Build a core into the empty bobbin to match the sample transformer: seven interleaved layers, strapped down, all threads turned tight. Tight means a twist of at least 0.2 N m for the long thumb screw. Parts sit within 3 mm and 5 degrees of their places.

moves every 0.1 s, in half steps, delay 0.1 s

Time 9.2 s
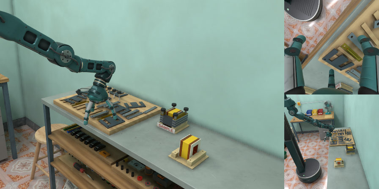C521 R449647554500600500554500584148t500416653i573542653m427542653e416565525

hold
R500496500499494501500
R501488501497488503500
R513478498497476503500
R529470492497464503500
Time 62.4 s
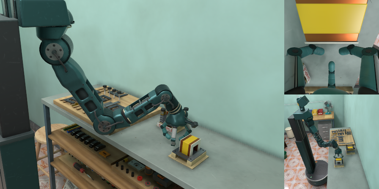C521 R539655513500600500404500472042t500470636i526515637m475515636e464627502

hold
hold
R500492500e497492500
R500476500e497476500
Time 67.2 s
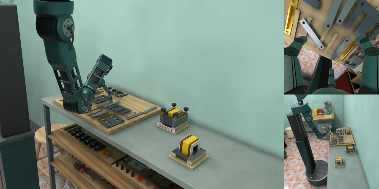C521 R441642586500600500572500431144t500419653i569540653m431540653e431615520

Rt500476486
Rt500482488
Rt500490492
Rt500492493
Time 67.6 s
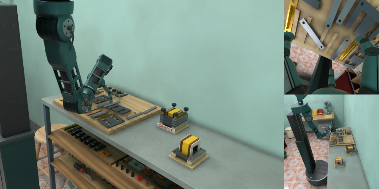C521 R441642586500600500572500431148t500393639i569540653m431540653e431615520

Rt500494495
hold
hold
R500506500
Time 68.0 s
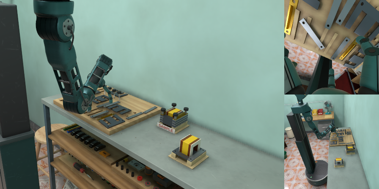C521 R442642586500600500572500431148t500384631i569540653m431540653e431615520

R500516500
R499528499
R499536499
R499538499
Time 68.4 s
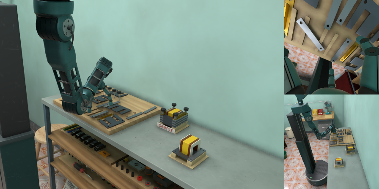C521 R441646585500600500572500431148t500384631i569540653m431540653e430616519

R499538499
R499532499
R500522500
R500512500
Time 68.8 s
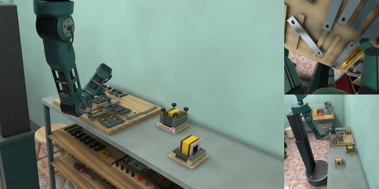C521 R441654585500600500572500431148t500384631i569540653m431540653e429617516

R500506500
hold
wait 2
Ri495497500m504497500
hold
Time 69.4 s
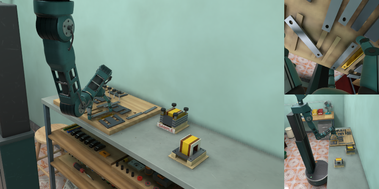C521 R441655585500600500572500431148t500384631i569540653m431540653e429617515

Ri495497500m504497500
Ri496498500m504497500
Rm504498500
Ri495497500m505497500
Ri494496500m506497500
Ri493496500m506496500
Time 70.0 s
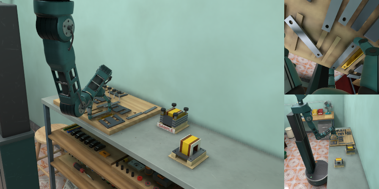C521 R441655585500600500572500431148t500384631i564537652m436537652e429617515

Ri492495500m508495500
Ri490494501m510494501
Ri489494502m512493502
hold
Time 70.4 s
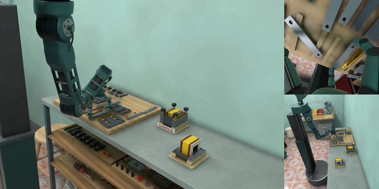C521 R441655585500600500572500431148t500384631i563536651m437537651e429617515

R500498500
R500492500
R501486501
R507474504504498498500
R519464506507494498500
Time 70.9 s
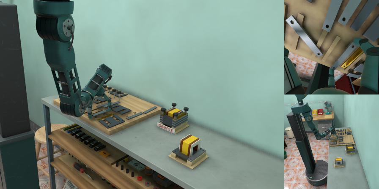C521 R441654585500600500572500431148t500384631i563536651m437536651e429617516

R540458513514484494500
R564456522522474488500
R587458524529466481500
R604460520533462473500
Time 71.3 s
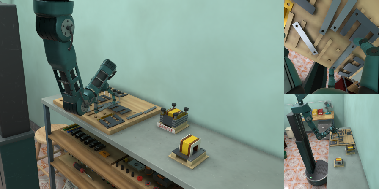C521 R449645588504599511580504440148t500384631i563536651m437536651e433615518

R612462512531462464500
R616462501530462456500
R616464493524464448500
R614468483518466443500
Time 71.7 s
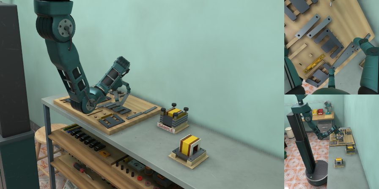C521 R473637592521591537593493465148t500384631i563536651m437536651e440614519

R615474476511466439500
R616478472501468438500
R616482469489472438500
R616486466479474440500
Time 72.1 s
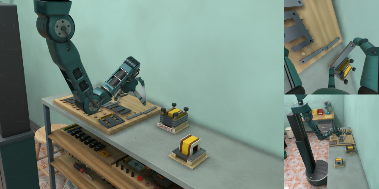C521 R499631588544572553589456486148t500384631i563536652m437536651e445613517

R615492462470476447500
R616494460460476455500
R616498458452476464500
R614498453445474471500
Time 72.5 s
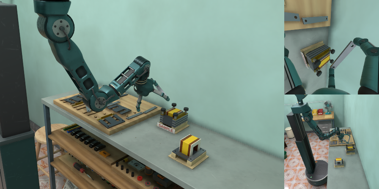C521 R524628580560562550565426514148t500384631i563536652m437536651e453609520

R613498446441472481500
R607496441437468491500
R600492434435464500500
R591490429437460509500
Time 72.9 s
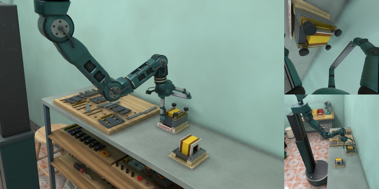C521 R548629568560572536546432557148t500384631i563536651m437536651e469599526

R576486421440456518500
R562482416443454523500
R545480411450450527500
R528478408457446531500
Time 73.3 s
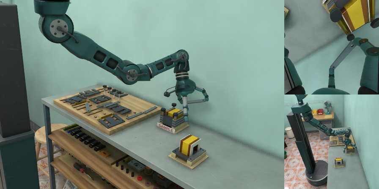C521 R564627551541590517527470592148t500384631i563536651m437536652e486579528

R511480406466444531500
R497484407473444529500
R481496406481446526500
R471506408487446523500
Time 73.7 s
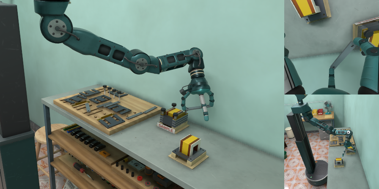C521 R567623530515599504490497599148t500384631i563536652m437536652e495569523

R461522409492442517500
R456536412495440512500
R455550420497444506500
R459552432499452501500
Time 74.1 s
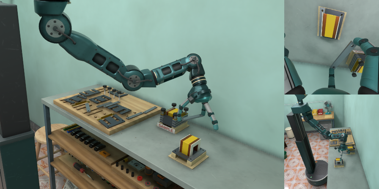C521 R559628511501600500450500587148t500384631i563536652m437536652e487586512

R471544454500466500500
R482530475500478500500
R493514490
hold
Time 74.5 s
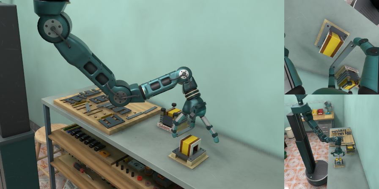C521 R553637500500600500429500570148t500384631i563536652m437536652e477597504

hold
hold
hold
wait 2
R501506501500498503500
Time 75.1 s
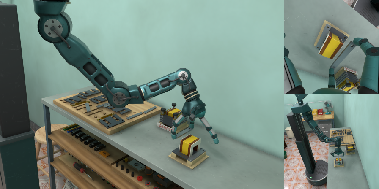C521 R552637500500600500428500570148t500384631i563536652m437536652e477598504

R501512501
R501526499502498504500
R501540499502498504500
R501548499
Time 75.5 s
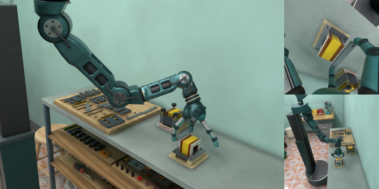C521 R553642500497600500427498568148t500384631i563536652m437536652e477598504

R500550500501500501500
R500542500
R501530499
R501520499
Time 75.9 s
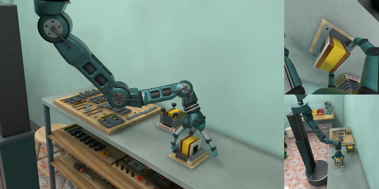C521 R553651500496600501427496568148t500384631i563536652m437536652e477598504

R501512499
R501506499
hold
hold
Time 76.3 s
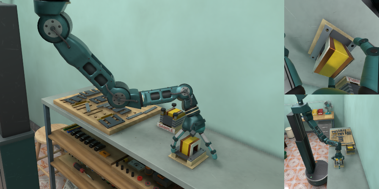C521 R553654499496600501427497568148t500384631i563536651m437536652e477598503

Ri502501501m498501501
Ri499500503m501500503
R500500500i497498504m503498504
hold
Ri500500502m500500502
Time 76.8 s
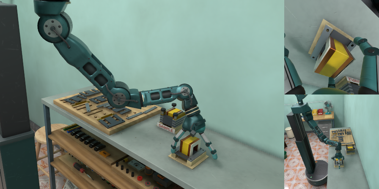C521 R553654499496600501427497568148t500384631i564537654m436537654e477598503

Ri505503500m495503500
Ri510505497m490506497
R500502500i511506496m488507495
Ri506503497m494504497
Ri501501500m499501500
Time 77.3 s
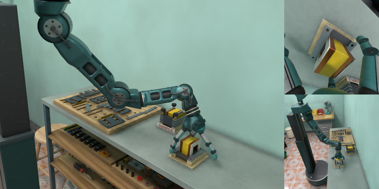C521 R553654499496600501427497568148t500384631i572542653m428542653e477598503

hold
hold
R500496500
R500488500
R500472500
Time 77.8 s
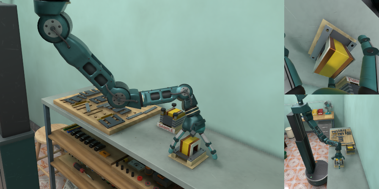C521 R553654499496600501427497568148t500384631i574543653m427542653e477598503

R500456500
R500442500
R500438500
R500450500
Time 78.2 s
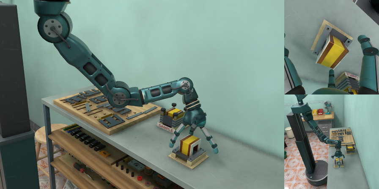C521 R553645499497600501427497568148t500384631i574542653m427542653e478597503

R500468500
R500484500
hold
hold
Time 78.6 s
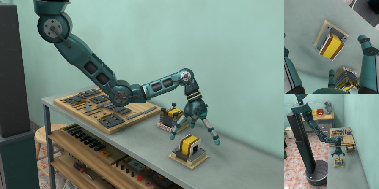C521 R553637499496600501427497568148t500384631i574542653m427542653e479596504

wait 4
R500496500
R500486500e500484500
R500470500e499466501
R499456501e500456500
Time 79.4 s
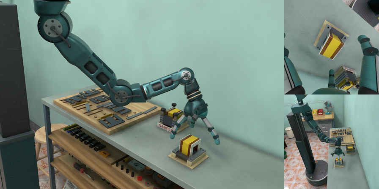C521 R553636499496600501427496568148t500384631i574542653m427542653e479595504

R499446501e501454501
R500446500e501454501
R500452500e501456501
R500458500e500458500
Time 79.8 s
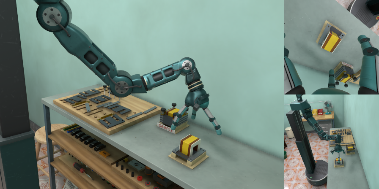C521 R553625499496600501427497568148t500384631i574542653m427542653e479585504

R500460500e500458500
R500460500e500458500
R499462499e499460501
R500470500e497462500
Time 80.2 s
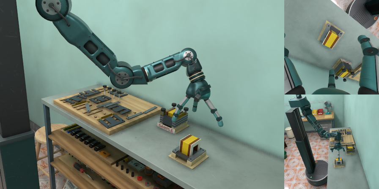C521 R553616499496600501427497568148t500384631i574542653m427542653e479576504

Re497476500
hold
hold
R500498500
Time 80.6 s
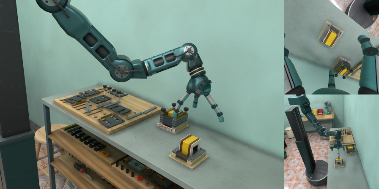C521 R553613499496600501427497568148t500384631i574542653m427542653e479571504

hold
R499498501t500516513i498499500m502499500
R488502508500502500500t500539521i493496500m507496500
R477506516t500541519i490494500m510494500
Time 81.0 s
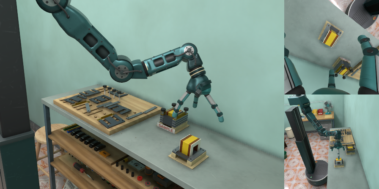C521 R553613499496600501427497568148t500387634i573542653m427542653e479571504

R456516530501506501500i491495500m509495500
R435524543500510503500i491495500m509495500
R416532555502510504500t500504500i491495499m509495499
R406536563503510503500i491495499m509495499
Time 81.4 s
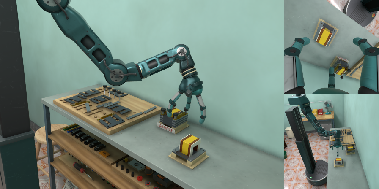C521 R544616505496600502430496571126t500427653i562536653m439535653e472576506

R405538564503510503500t500504500i491495500m510494500
R406538566504508504500t500507500i489494500m511494500
R405538564503506506500t500510499i489494500m511494500
R405538564503504506500t500510500i490494500m510494500
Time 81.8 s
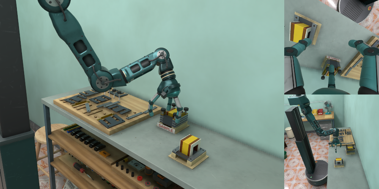C521 R524624519494600504435493576105t500432653i550529653m450529652e457585509

R406538566504502504500t500510500i490494497m511494496
R405540564504500504500t500509500i490494492m510494492
R405538564504496504500t500509500i490494489m510494488
R405538564504494504500t500509500i491495487m505497493
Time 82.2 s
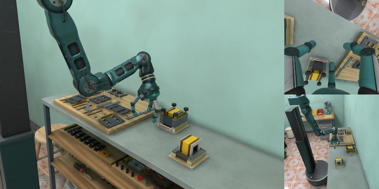C521 R504632533492599506437490577076t500445653i537521649m464521649e442590510

R405538564506494503500t500512495i496498493m504498493
R406538566506492503500t500512491i497498495m503498495
R414536560506490503500t500511487
R423532554504490504500t500510491i497498498m502499498
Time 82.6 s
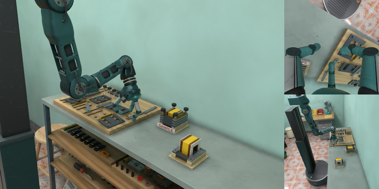C521 R483640547491599509433487574054t500459648i528516638m471517639e432593508

R442524539504492504500t500510498i491495495m509495495
R464514527t500499501i501500500m500500499
R483506512t500500497i502501501m499501500
Rt500498496i505503502m495503502
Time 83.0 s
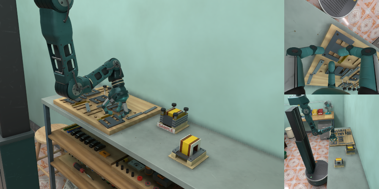C521 R470645555489599510430485570039t500470641i523513634m477513634e428593507

R500500500
Rt500500499m499501501
Rt500500499
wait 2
R500506500
